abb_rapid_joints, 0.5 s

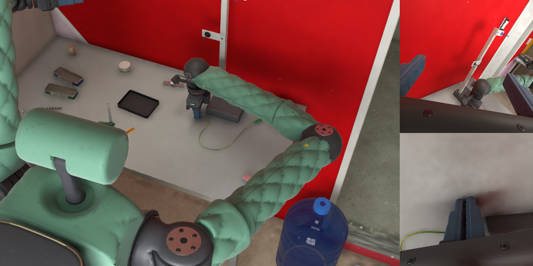R joints 84 25 -93 97 -97 86 -25, 771 20 13, 0 0 -100, 99 12 0, 3. L joints 160 4 145 117 -83 -89 55, 709 394 468, 64 -77 -7, -74 -64 20, 110. Torso joints 558. Camera -444 -506 1423, 61 26 -75, 39 -92 0
T_ROB_R: MoveAbsJ [83.8,25.3,-92.6,96.7,-96.6,85.5,-25.2], vmax, fine, tool0;
T_ROB_R: g_MoveTo 3.4;
T_ROB_L: MoveAbsJ [159.8,4.3,145.2,117.2,-83.1,-89.2,55.3], vmax, fine, tool0;
T_ROB_L: g_MoveTo 110.0;
Set_torso [557.8];

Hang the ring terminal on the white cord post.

T_ROB_R: MoveAbsJ [83.5,24.4,-92.2,97.5,-97.0,85.5,-18.7], vmax, fine, tool0;
T_ROB_R: g_MoveTo 14.5;
